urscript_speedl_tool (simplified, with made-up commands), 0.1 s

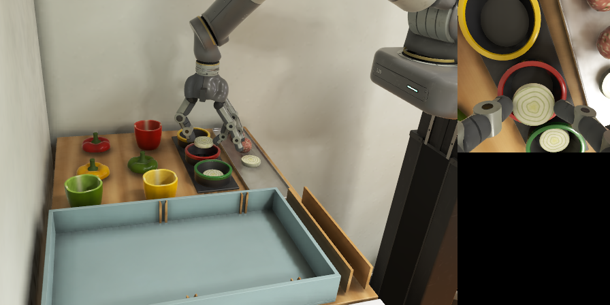R -30 519 1113, 0 100 0, 99 0 -11, 46, tips 0 -36 176, 30 96 176, 0 34 178, -30 98 175. Camera 596, 3 45 89, 100 -7 0

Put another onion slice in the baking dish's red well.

speedl(in_tool([0.000, 0.000, 0.000, 0.00, 0.00, 0.00]), a=5)
rq_move(201)
set_thumb([0.000, 0.000, 0.000])
set_index([0.000, 0.000, 0.000])
set_middle([0.000, 0.000, 0.000])
set_ring([0.000, 0.000, 0.000])
